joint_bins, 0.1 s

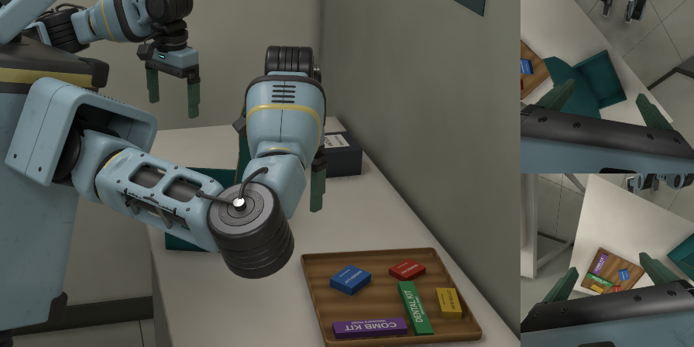R joints -12 87 55 127 103 -112 38, 298 -438 320, 0 -1 -100, 0 100 -1, 110. L joints 108 9 -70 93 91 -110 84, 432 -9 319, 0 0 -100, 0 100 0, 110. Torso joints 472. Base. Camera -615 -1225 937, 66 61 -44, 68 -73 1

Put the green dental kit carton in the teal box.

128 128 128 127 128 128 127 255 128 127 128 127 128 128 128 255 128 126 119 129
